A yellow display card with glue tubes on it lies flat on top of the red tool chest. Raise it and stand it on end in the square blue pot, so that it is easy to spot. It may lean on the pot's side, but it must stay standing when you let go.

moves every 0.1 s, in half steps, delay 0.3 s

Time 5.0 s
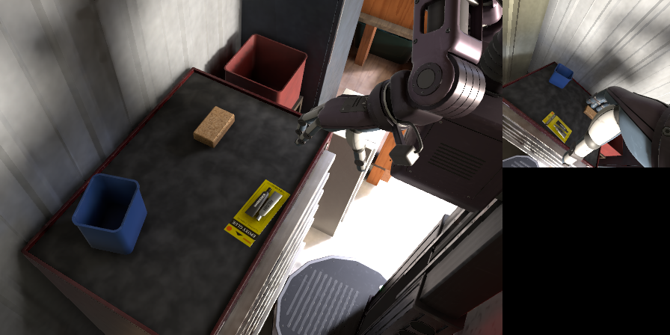C555 R539631345500600500413500549081t513490603i518589604m503590605r489590602l476588586e570561396

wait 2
Ri501500500r500491501l500498501
Rm501500500r500464495l502480506
Ri502500500m502500500r502446473l505455497
Rr502457456l506449473
Rl503468461
Rl502490471
Rl500500486
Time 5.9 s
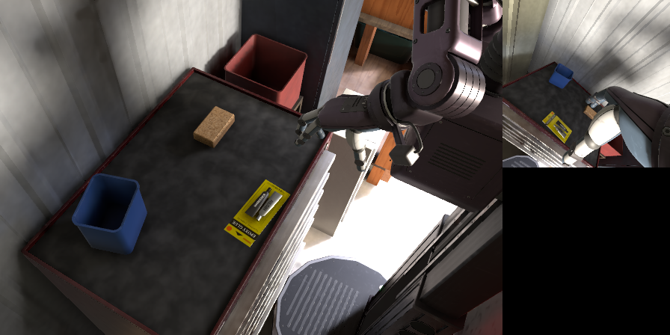C555 R539631345500600500413500549081t513490603i519589604m504590605r490553596l478565591e570561396

Rt500501500i500499500m500499500r500501496
R498512507t500505501i500494501m500495500l500500497e504498499
R495530516t500505501e510494497
R489556528498500501500t500505501m500495500e514492492
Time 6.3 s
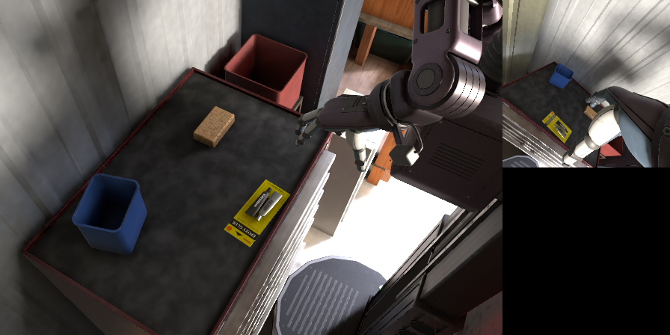C555 R539631345500600500413500549081t513489603i520589604m505590605r491533559l482532553e570561396

R484578542498502501500t500506501i500498500m500499500r500500499e493504498
R481594552497502502500t500511502i500495501m500497501r500500498l501501498e454530515
R479598553497502502500t499500500i501500500m500499500r500500499l501500500e426550528
R478600554496502501500t500497499i500501500e413568535
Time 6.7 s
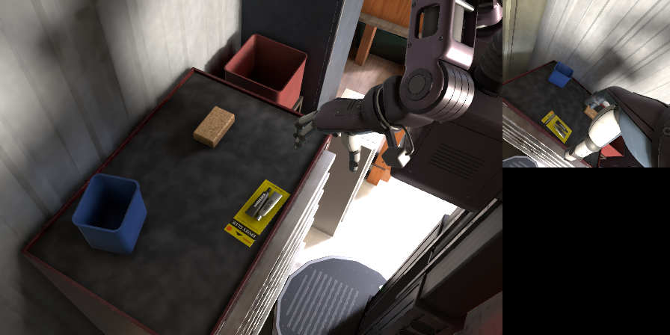C555 R538637348500600499413500549077t513494604i520583605m505585605r491534556l482532550e571560395

R479600553497504502500t500495499r500500501l500500501e409584543
R483598550495504504500e409602553
R483598548495504504500e417618559
R481598549494504505500e435614556
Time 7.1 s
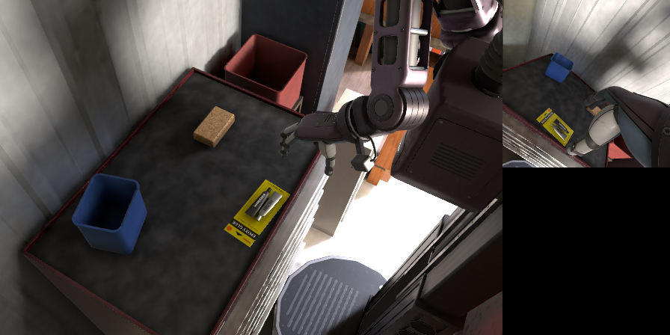C555 R535654357498600498413500550069t512500605i520581606m505583606r491534555l482533549e559569400

R481600549494504505500e453604547
R485600546494504505500e468590534
R485602544494504505500e475590534
R485600541493506508500e480594537
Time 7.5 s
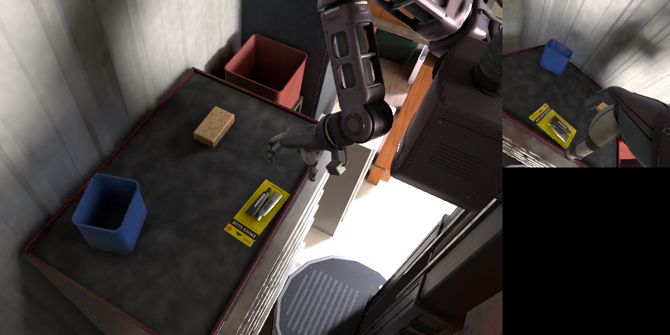C555 R530676369496600493415500552074t512496605i520582605m505583605r491534556l482533550e543591411

R485602541492506506500e488600541
R489596536492506506500e496596538
R492582526494504505500e501580532
R495562516e503564520
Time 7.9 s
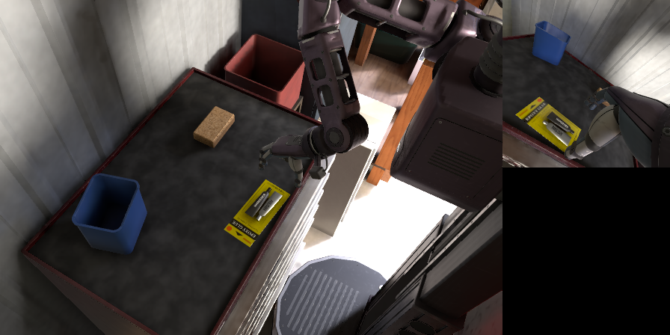C555 R527697378493599489416500555074t512496605i520582605m505583605r491534556l482533550e538610419

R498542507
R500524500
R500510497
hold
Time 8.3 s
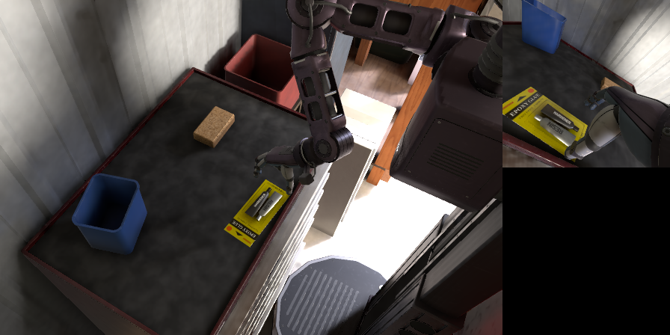C555 R525713383490598484418501557074t512496605i520582605m505583605r491534556l482533550e537627425

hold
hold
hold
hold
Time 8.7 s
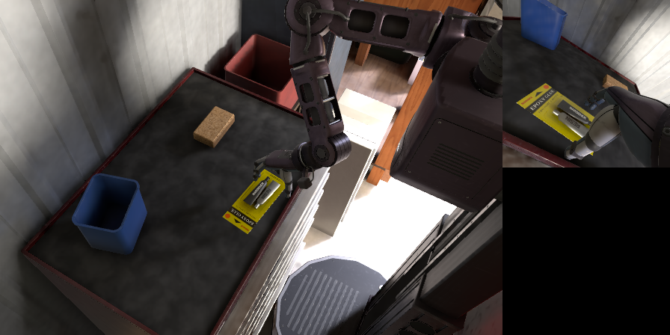C555 R525717384489598485418500557074t512496605i520582605m505583605r491534556l482533550e537630425

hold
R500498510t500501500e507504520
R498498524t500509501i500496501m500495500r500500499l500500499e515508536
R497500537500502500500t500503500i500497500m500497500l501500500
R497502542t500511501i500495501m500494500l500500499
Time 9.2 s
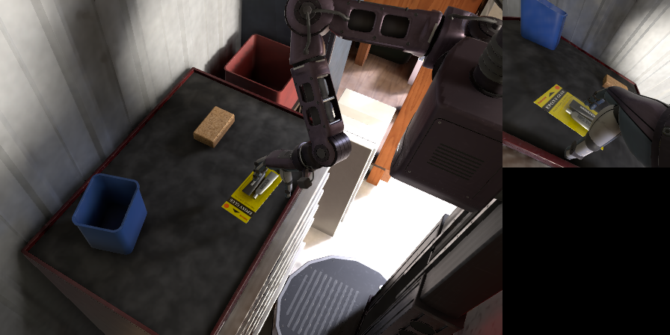C555 R525717384489598485418500557074t512496605i520582605m505583605r491534556l482533550e537630425

R498502544t500498499i500500499m501500500l500500501
R497506542502502499500m500501500
R497518532r500500501e517516530
R497530522503502500500t500497500e519538533
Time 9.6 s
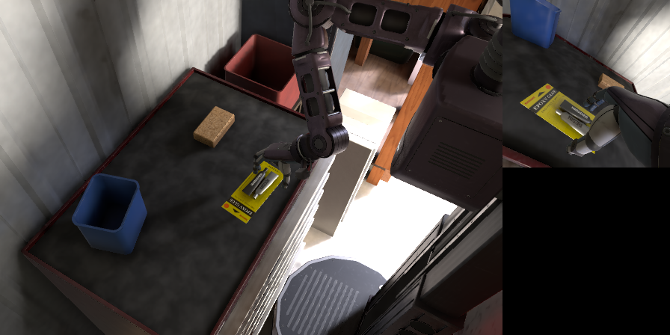C555 R524717390489598485419500558064t513502605i520579606m505579605r491534555l482533550e540630432

R500534510e517548522
R501530502e512542513
R500522497e510532510
R500514497e510524510
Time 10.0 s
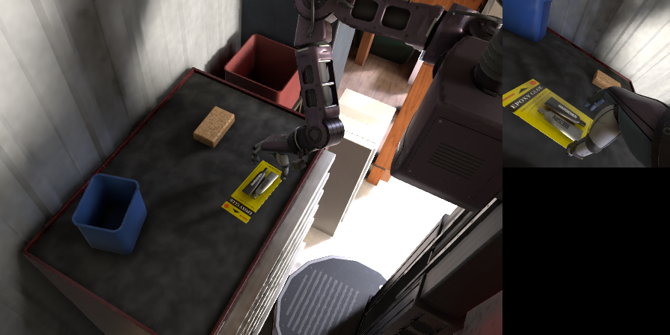C555 R524720397490598486419500559068t512500604i520579605m505580605r491534556l482533551e544632439

R500508497
hold
R500500497
hold
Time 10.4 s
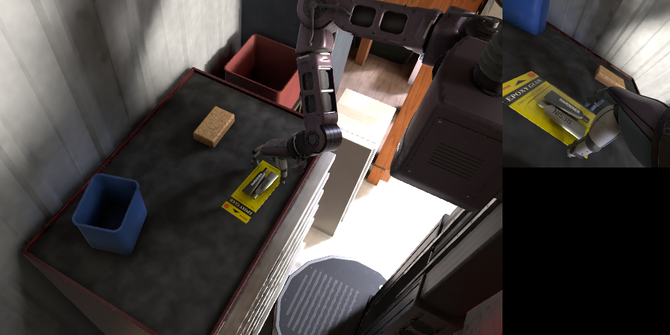C555 R524725398489598486419500559068t512499605i520579605m505580605r491534556l482533551e546639441

hold
Rt500511500i500487500m500488500
hold
Rt500510500i500489500m500488500
Rt500499500i500501500m500499500
Rt500507500i500498500m500497499r500500499l500500499
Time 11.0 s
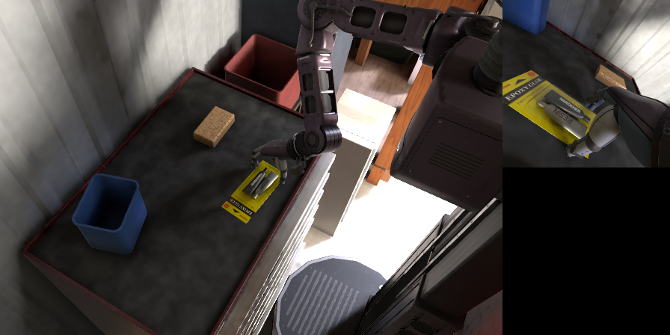C555 R524726398489598486419500559064t512501605i520577605m505577605r491534556l482533551e547640441

Rt501515500i499495500m500494499r500500497l501500498
Rt501520498i499491499m500492498
Rt501518499m500491499l501500498
R500490497t501519498i500490499m500489498r500500498l501500498
R498476497t501518498r500500498
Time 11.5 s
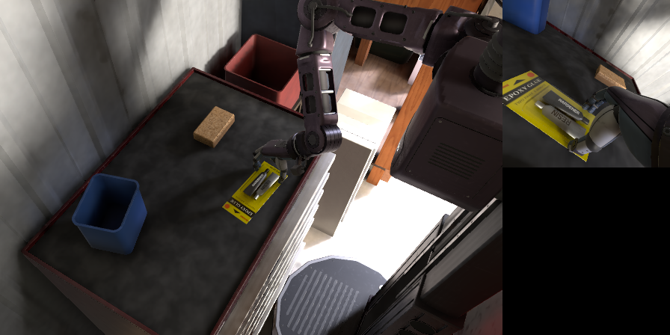C555 R524726398489598486419500559054t513504605i520569605m505574605r491534555l482533550e547640441

R494454495496504498500r500500498l500500498
R488432494486512495500
R481418492474522489500i499491499r500500498l500500498
R472418489461532484500
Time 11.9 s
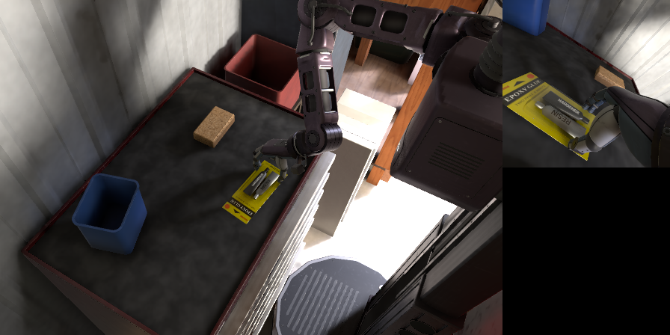C555 R524725398489598486419500559053t513506605i520569605m505574605r492534552l483533548e546638442

R466422485453540480500
R462428483450544480500r500501498l500501498
R458432481450544480500
R457440479451542481500
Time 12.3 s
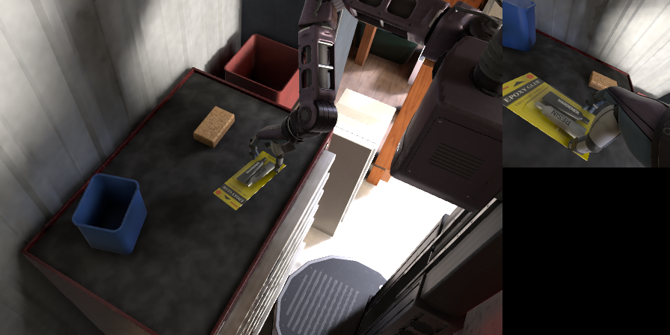C555 R520709396493596472429515568053t513506605i520568605m506573605r492534550l482533545e550627448

R456444478448544481500
R459450478450542480500r500501499l500501499e515498516
R459452478450544480500
R458454477450542480500
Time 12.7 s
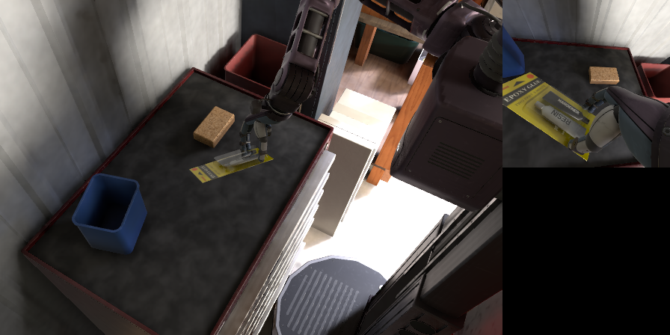C555 R512695392492581442455548575053t513506604i520568605m505573605r492535548l482534543e555621453

R456460475450542480500
R455460473450544480500
R457462472451544481500
R457462472451544481500
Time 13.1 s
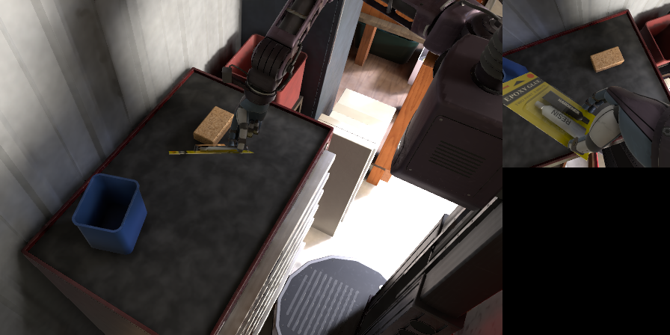C555 R503685388481559422485577562053t513506604i520568605m505573605r492535547l482535543e557622456

R457466472451542481500
R456466471448542481500
R456468468448544481500
R456470468450544480500
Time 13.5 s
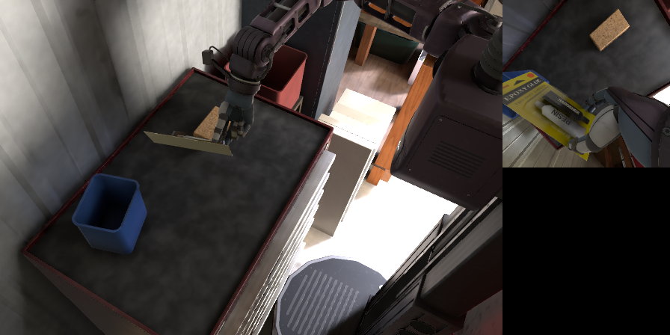C555 R493676383462534414511594532053t513506604i520568605m505573605r492535547l482535543e557627456

R455470466450544480500
R456472468451542481500
R455472466451542481500e483508480
R455474466450544480500e482502479
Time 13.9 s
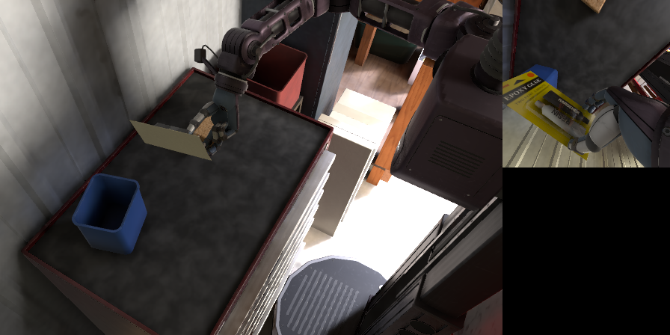C555 R483669378439511421528596492053t513506604i520568605m505573605r492535547l482535543e555634454

R457476465451544481500e479492476
R457478465451542481500e471466467
R457480462451542481500
R455480463450542480500
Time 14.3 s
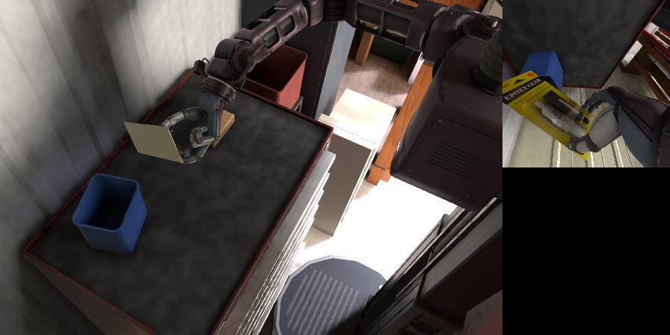C555 R472663372419497442532581451053t513506604i520568605m505573605r492535547l482535543e552636449

R455478466450544480500e458394414
R452482469451544481500e465446419
R452484469451546481500e471488432
R453490467450546480500e477526445
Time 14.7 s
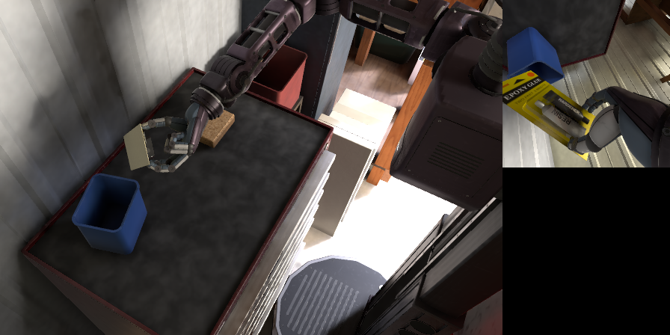C555 R463659366405493470522555419053t513506604i520568605m506573605r492535547l482535543e545623440

R458494471453542480500e481546457
R466500475461534484500e484548462
R474502479472524489500e488546471
R482508483482516493500e491538474
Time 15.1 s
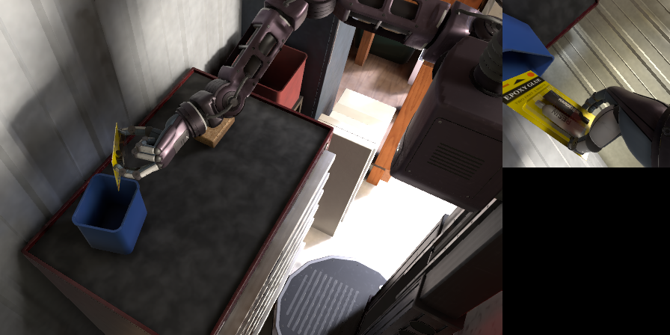C555 R453656362400501501499522402053t513506604i520568605m506573605r492535547l482535543e538618426

R487502490490508497500
hold
hold
R504500499
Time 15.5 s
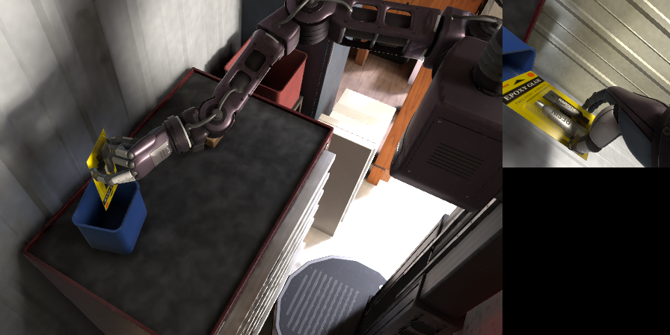C555 R446657358403512519481502402053t513506604i520568605m506573605r492535547l482535543e536627420

hold
hold
hold
R502520499502498499500e502528503
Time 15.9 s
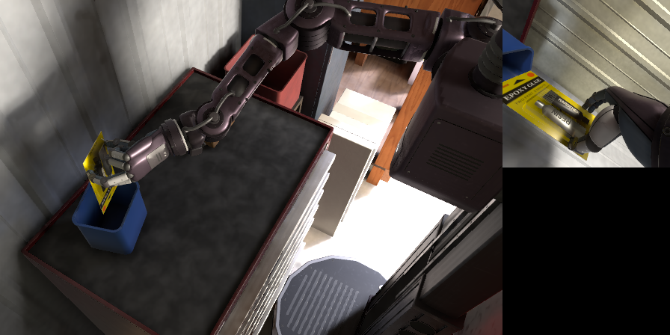C555 R446658358403513520480500402053t513506604i520568605m506573605r492535547l482535543e535628419

R504546499502496499500e504558505
R506576501502496499500e510590503
R507592500502498499500e520614497
R509600498502498499500e530624487
R510600497e533614478
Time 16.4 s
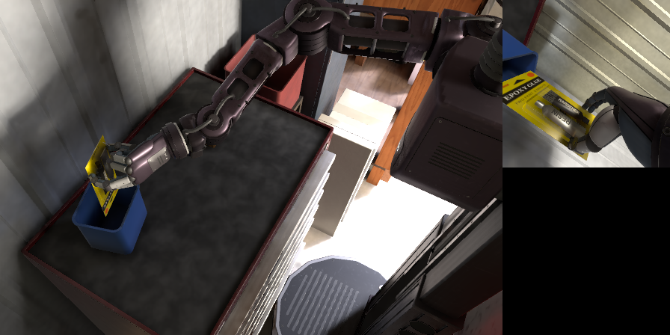C555 R446662358403514518481501402053t513506604i520568605m506573605r492535547l482535543e536634419

R510588497
R509568496t500518498r499501500
R505546496
R503528498
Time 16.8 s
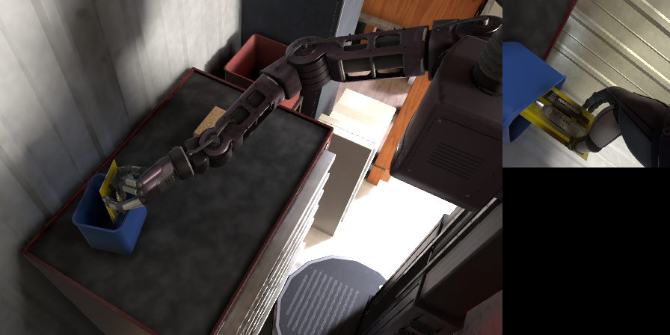C555 R447681358403514517483502402053t513506604i520568605m506573605r492535547l482535543e541656417

R502512499
hold
hold
Rt500514500i500494500m500492499
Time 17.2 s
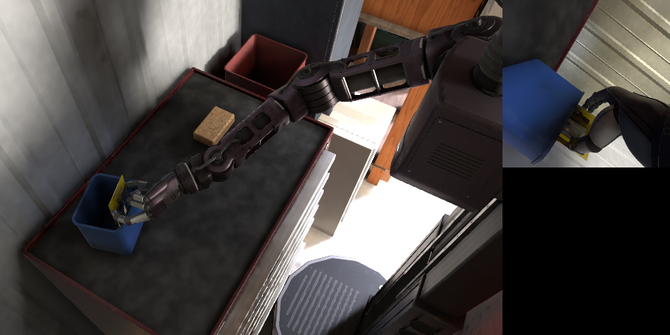C555 R448692358403514517483502402053t513506604i520568605m506573605r491536547l482535543e545667413

R502500499t500505500i500498500m500497500
Rt500499500i500501500m500501500
Rt500497500i500503500m500503500
Rt500495500i500505500m500506500
Rt500491500i500513500m500508500r500498502l500499503
Rt500494500i500510500m500505500r500499503
Rt500498500r500498506l501499505
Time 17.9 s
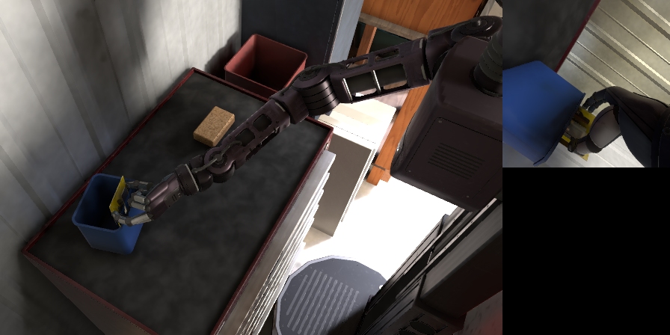C555 R448693358403514517483502401057t512503604i520571605m505574605r491536547l482535543e546667412

R502498499l501499502
R510494497r500500503l500500501
R522488496r500500502l500500501
R540480493
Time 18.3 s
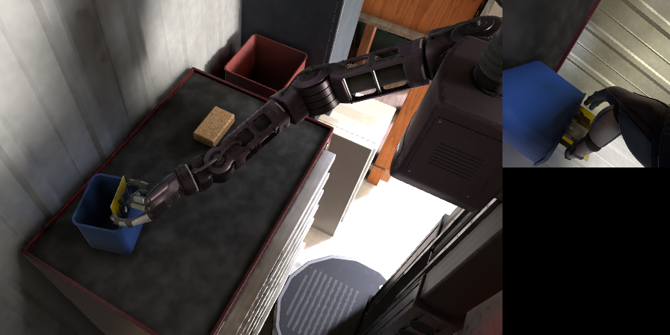C555 R448693358403514517483502402073t512496604i520582605m505581605r491535551l482534546e546667412

R556472491r500500502e506490545
R576462491l500500501e513496555
R590450493l500500501e519498558
R596444496
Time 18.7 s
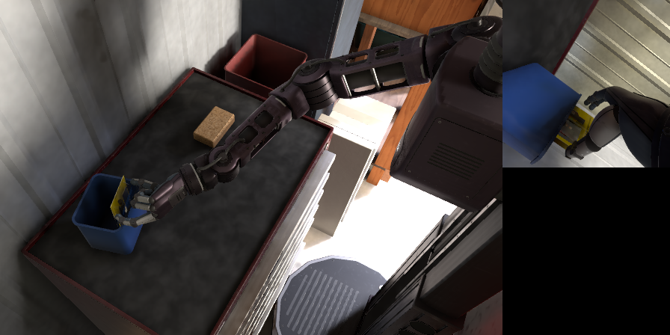C555 R452691357403514517483502402072t512497605i520582605m505581605r491534554l482533548e545665416

R595442497l501500501
R578452497
R556464498
R530480497
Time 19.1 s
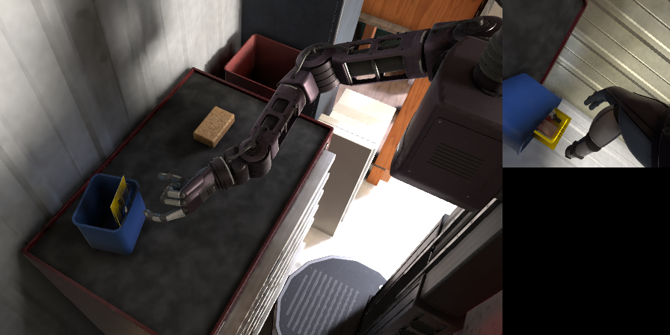C555 R468682356403514517483502402072t512497605i520582605m505581605r491534556l481533549e548664427

hold
hold
hold
hold
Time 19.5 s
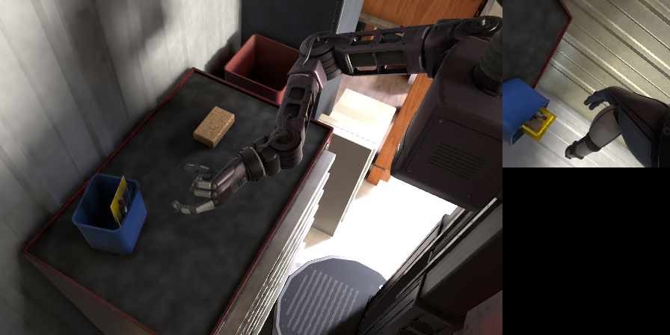C555 R480674355403514517483502401072t512497605i520582605m505581605r491534556l482533550e550662433

hold
hold
hold
hold
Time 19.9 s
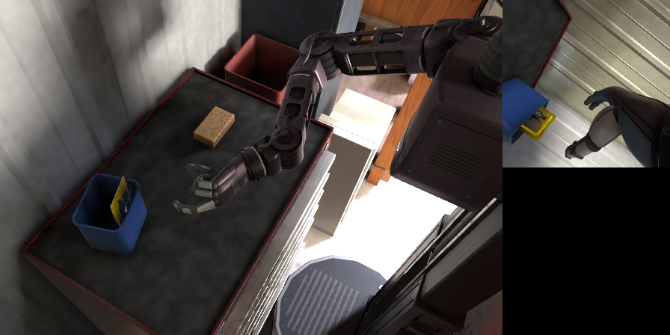C555 R480674355403514517483502402072t512497605i520582605m505581605r491534556l482533550e550662433

hold
hold
hold
hold
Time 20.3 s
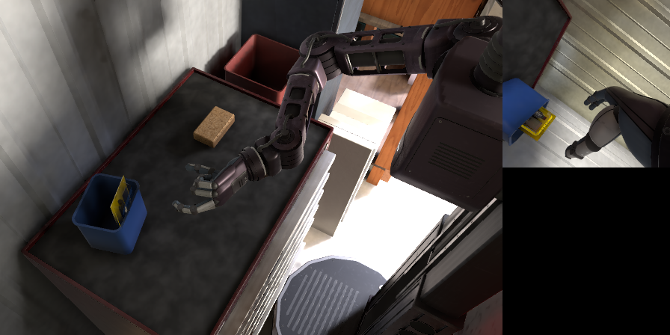C555 R480674355403514517483502402072t512497605i520582605m505581605r491534556l482533550e550662433

done
